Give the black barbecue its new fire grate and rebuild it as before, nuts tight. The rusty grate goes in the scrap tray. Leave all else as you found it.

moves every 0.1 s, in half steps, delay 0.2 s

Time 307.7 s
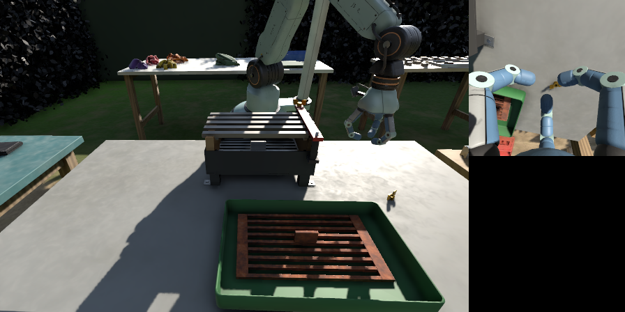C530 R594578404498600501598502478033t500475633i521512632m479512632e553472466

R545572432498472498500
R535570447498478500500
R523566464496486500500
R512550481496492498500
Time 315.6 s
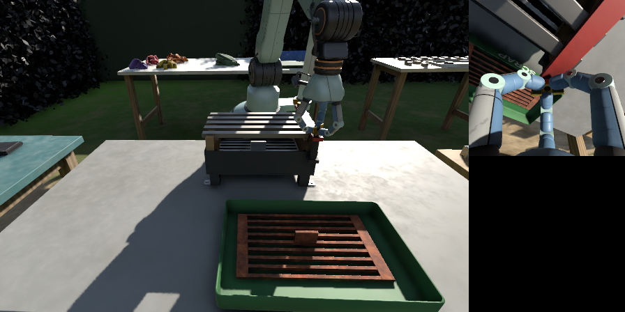C530 R552566391499600500600501505011t500488632i511506632m486507632e539467470

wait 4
Rt500503499i493499496m509496494
Rt500501500i498500499m502499499
Rt500498500i501501500m499501500
Rt500496500i503502500m497502500
R500500500t500492500i506504500m495503500
Rt500482501i518511501m483510502
Rt500481507i522513512m476515513
Rt500478514i517510512m482511513
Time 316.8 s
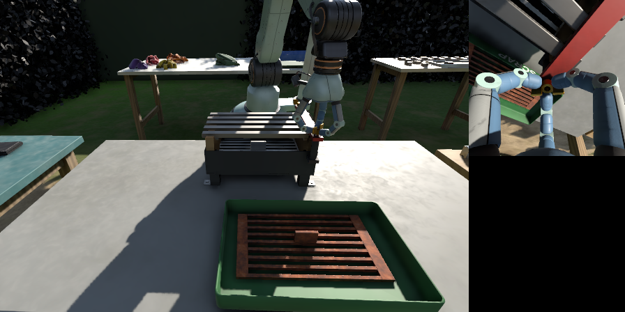C530 R552566392499600500600501505021t500482632i515509632m482509633e539467470

Rt500485512i510506510
Ri508505507
Ri510506506
Ri511507505
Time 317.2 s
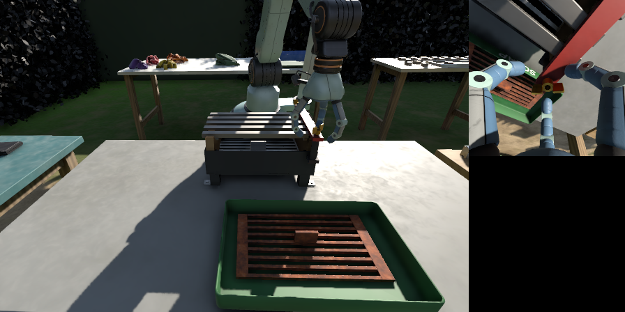C530 R552565391499600500600501505066t500457646i531518642m462522646e539467470

Ri512508505
Ri513508504
Ri513508503
Ri513508503
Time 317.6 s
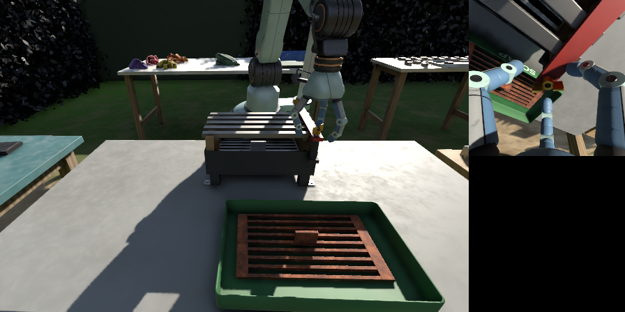C530 R552565391500600500600500506069t500456646i534519646m462522646e539467470

hold
R500508502i512507502
R500504502i511507502
R500496502
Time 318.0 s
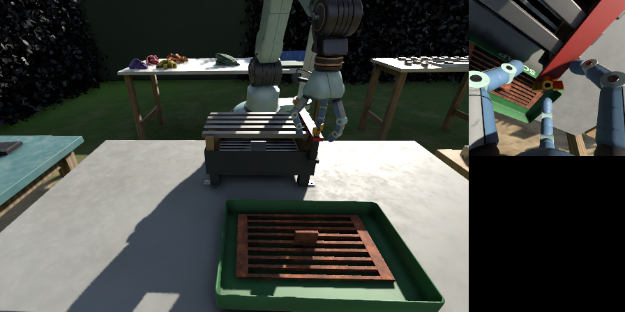C530 R552564391500600501600500506072t500456646i538522647m462522646e539467470

R500488502
R500480500i496497499
R502480500i491495498
R506482501i491495498
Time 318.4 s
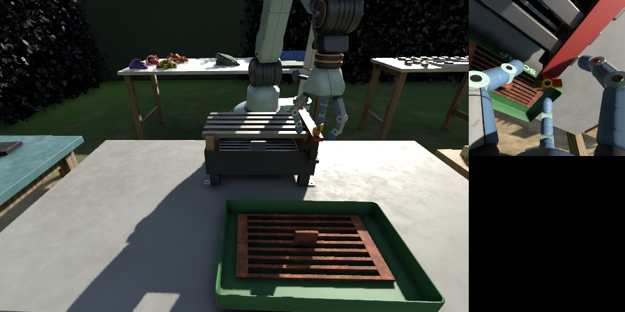C530 R552563392499600500600501505080t500456646i548528649m462522646e538467471

R512484503
R516488505
R520492506
R522494506
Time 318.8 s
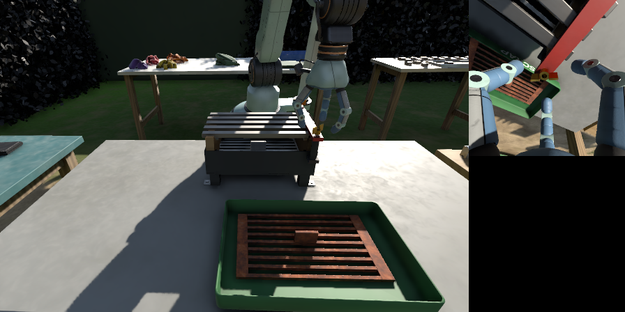C530 R553559392499600500600501505073t500456646i539523647m462522646e539466472

R520496506
R516498505502500498500
R510500503
hold
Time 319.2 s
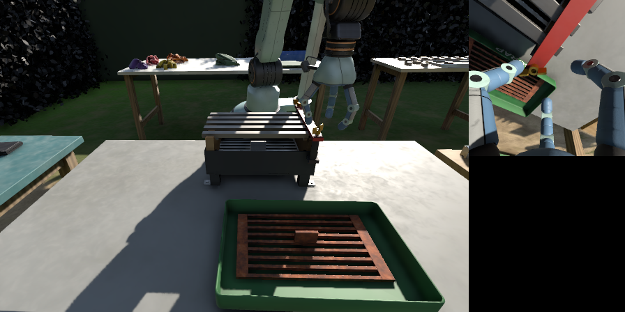C530 R558557393499600500600501505072t500456646i538523647m462522646e539466473

hold
R502506502
R503512506
R505518509498500502500
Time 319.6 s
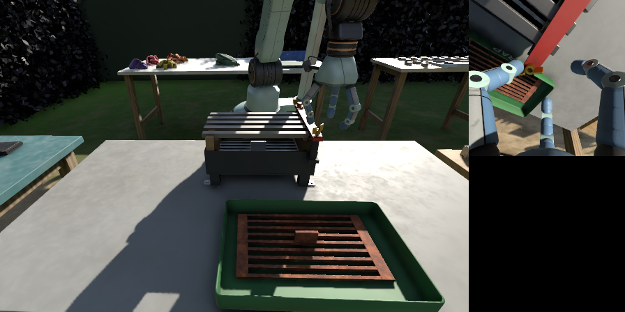C530 R559558393499600501600500505072t500456646i538523647m462522646e540466473

R507518509
R513514509500500500500
R517508510
R520504506
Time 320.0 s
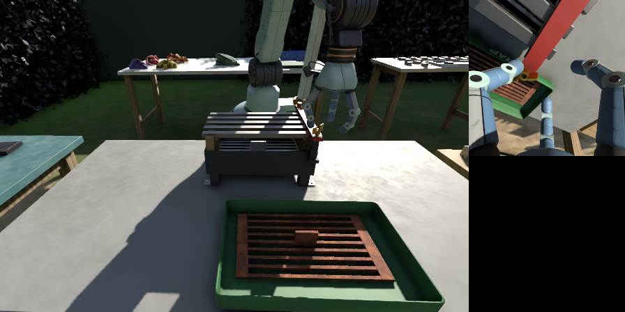C530 R561561395499600500600501505072t500456646i538523647m462522646e540466474

R524502500
R527502490
R524500482
R517500473
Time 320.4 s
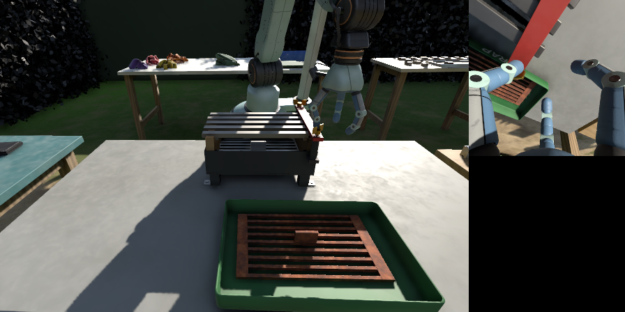C530 R565562396499600500600501505072t500456646i538523647m462522646e541466473

R509500469
R495500467t500502500
R483502470t500501500
R472502479
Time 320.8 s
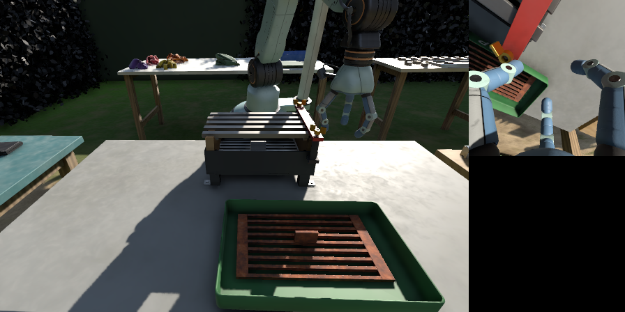C530 R568562391499600500600501505072t500457646i538523647m462522646e543468469

R467502491
R467500507t500497501
R470500517t500496501
R481500526t500495501
